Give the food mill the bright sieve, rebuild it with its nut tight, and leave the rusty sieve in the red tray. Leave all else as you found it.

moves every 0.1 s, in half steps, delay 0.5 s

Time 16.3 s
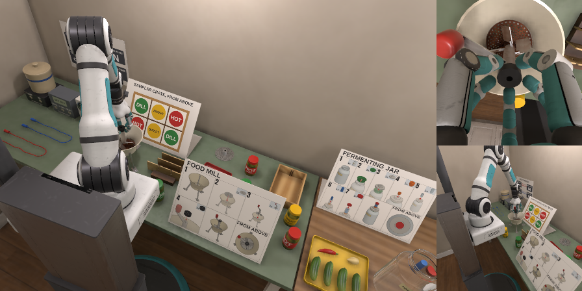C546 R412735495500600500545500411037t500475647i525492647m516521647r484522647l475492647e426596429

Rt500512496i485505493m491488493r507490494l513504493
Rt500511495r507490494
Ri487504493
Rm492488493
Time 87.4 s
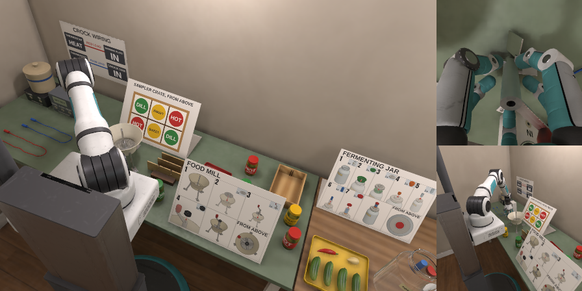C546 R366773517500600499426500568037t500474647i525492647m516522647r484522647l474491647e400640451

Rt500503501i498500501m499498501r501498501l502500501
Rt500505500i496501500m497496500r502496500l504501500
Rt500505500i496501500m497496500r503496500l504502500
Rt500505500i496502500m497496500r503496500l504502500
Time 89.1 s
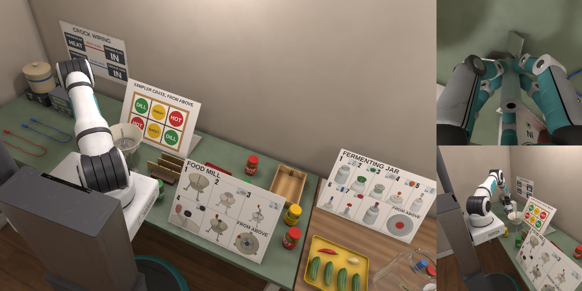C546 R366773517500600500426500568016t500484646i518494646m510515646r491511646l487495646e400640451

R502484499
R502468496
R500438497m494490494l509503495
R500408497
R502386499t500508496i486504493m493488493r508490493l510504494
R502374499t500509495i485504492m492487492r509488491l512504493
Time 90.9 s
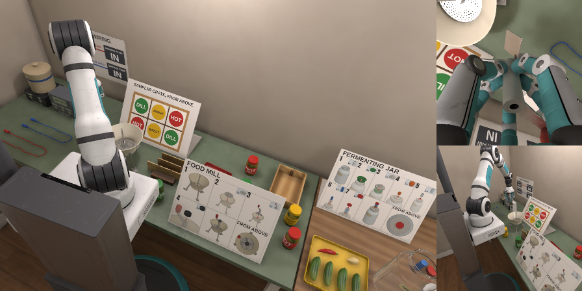C546 R383716510500600501428499569016t500484646i518494646m510514646r492511646l487496646e414600430

R533534484
R512540493
R503532498
R502514499
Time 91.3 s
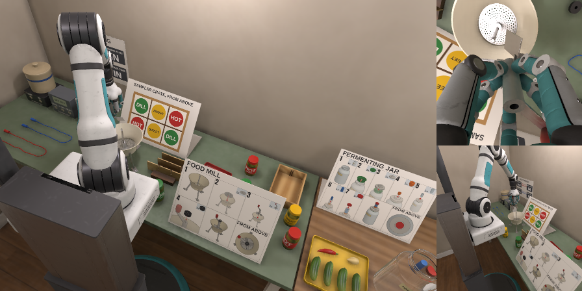C546 R406716498500600500429500571016t500484646i518494646m510514646r492511646l487496646e425590421

R500504497
hold
hold
hold
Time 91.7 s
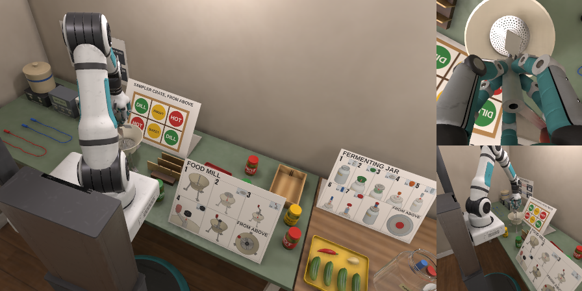C546 R412724496500600500429500571015t500484646i518494646m510514646r492511646l487495646e428591423

R502502499
R503510500t500511494l511503494
R503512500
R502510499
R502510496
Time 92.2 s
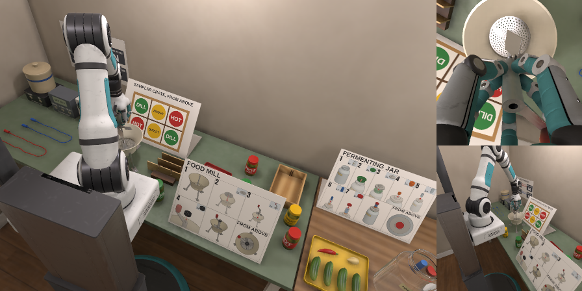C546 R412726496500600500429500571015t500484646i518494646m510514646r492511646l487495646e428592424

R502508496
R502504496
hold
Ri482505489m493486491
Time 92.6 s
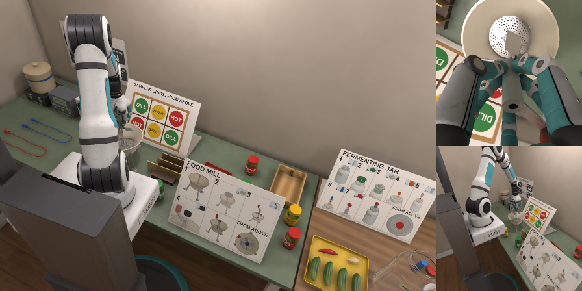C546 R413728496500600500429500571015t500484646i518494646m510514646r492511646l487495646e427593426

hold
R502498499
R502510499
R502524496
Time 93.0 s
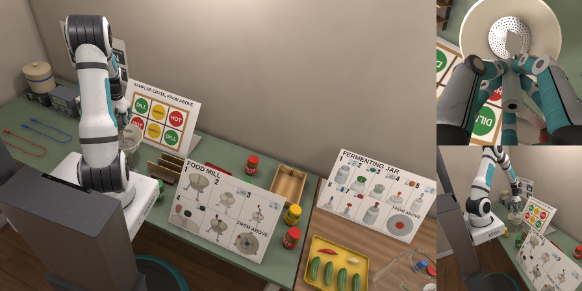C546 R413730496500600500429500571015t500484646i518494646m510514646r492511646l487495646e427594427

R502536496
R502546496
R502554496
R502556496
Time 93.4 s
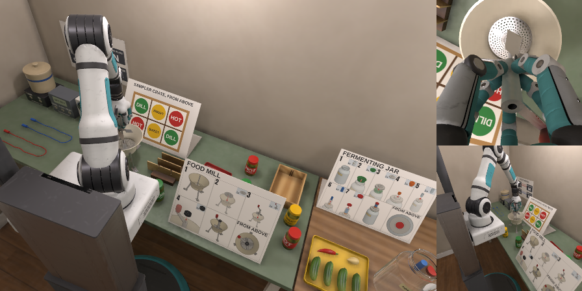C546 R413730496500600500429500571015t500484646i517494646m510514646r492511646l487495646e427594427

R502546496
R502534496
R502520499
R502512499t500508495i486504492m495489494r508490493l508502496
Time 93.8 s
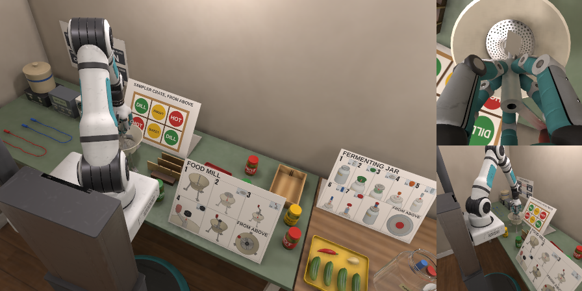C546 R413740496500600500429500571015t500484646i517494646m510514646r492511646l487495646e426597431

R502506496t500503499i495502498m498496498r503497498l503501499
Rt500499500i501500500m500501500r500501500l499500500
hold
R502498499m501500500r500500499
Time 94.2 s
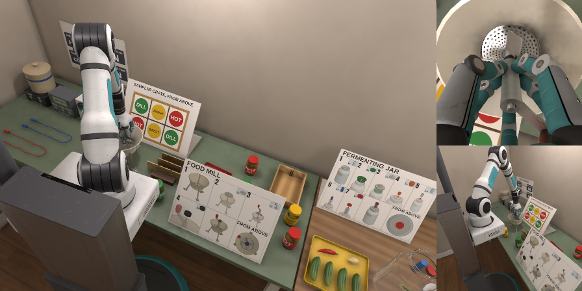C546 R413749496500600500429500571015t500484646i517494646m510514646r492511646l487495646e425603437

Rt500499499i500500499m501500499r500500499l499499499
Rt500497500i502499500m502502500r498502500l497499500
Rt500492500i507497500m504506500r494508500l492497500
Rt500490500i511496500m506509500r492511500l488496500
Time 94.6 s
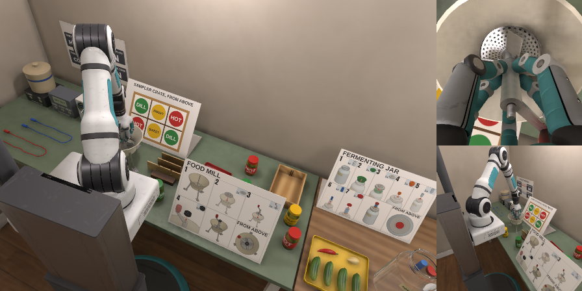C546 R413751496500600500429500571019t500482646i519494646m511515646r491512647l486495647e425604438

Rt500489500i512496500m507510500r492512500l487496500
Rt500490501i510497501m506509501r493510501l488496501
Ri505499501m504505501l492498501
R500496497
R500484497t500499500
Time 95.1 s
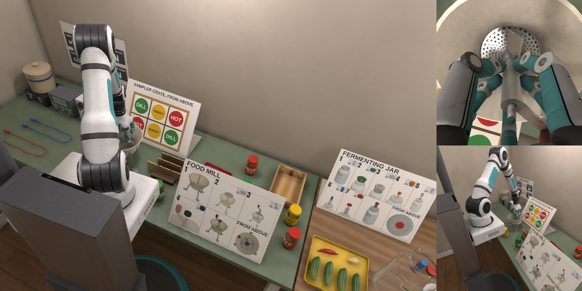C546 R413751496500600500429500571025t500479646i522493646m513518646r489515646l483494646e425605438

R500470497
R502454496
R502442496t500499500m501501500r499501500l498499500
R503428498t500495500i504499500m503504500r497504500l495498500
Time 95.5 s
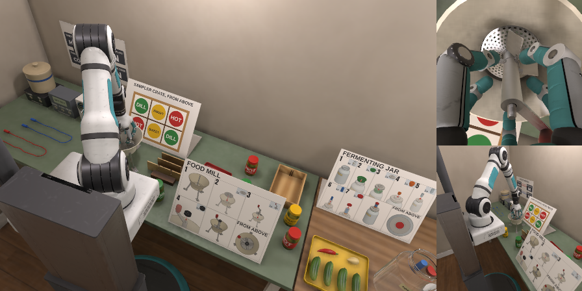C546 R413751496500600500429500571052t500466647i533489647m520528647r480527646l469489647e425605438

R500418497t500492500i507498500m505507500r495507500l492497500
R487404493500508500500
R468400485500520500500l496499500
R432432472500540500500m501501500r499501500
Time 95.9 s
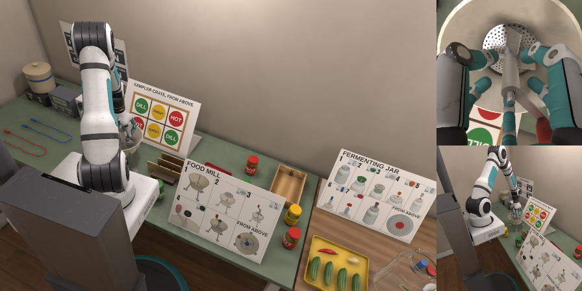C546 R413745496500600500429500571053t500465647i534489647m521528647r480528647l467489647e425601435

R402472460498558501500
R385494456498568501500
R384498454498570501500
R386500453498570501500
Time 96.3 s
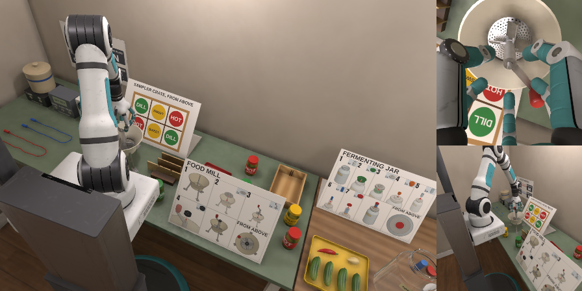C546 R412728496500600500431500573067t500458647i539487647m525534647r476534647l461487647e427592425

R387504454501570502500
R391524456501568502500
R402550460500560503500
R429582472500544503500
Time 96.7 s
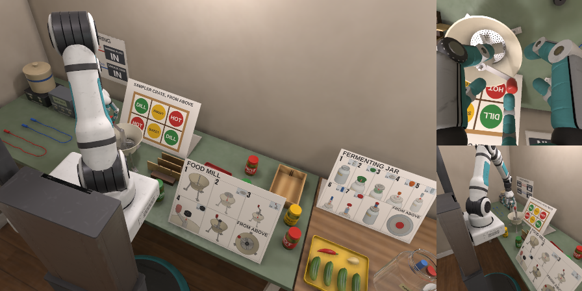C546 R392719489500600500464500593070t500457647i541487647m526535647r475535647l459487647e421589417

R457606481498528501500
R481620492498514501500
R496622498501504502500
R503614498
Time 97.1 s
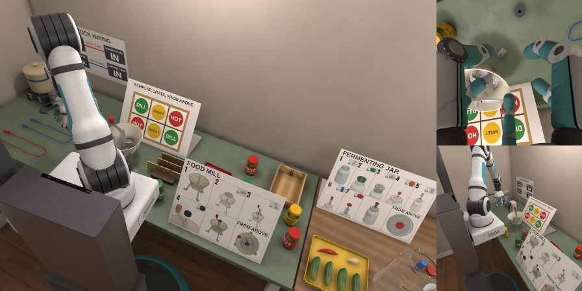C546 R367721480501600500515499599070t500457647i541487647m526535647r475535647l459487647e410591416

R503602498
R504576499
R504550499
R502526499
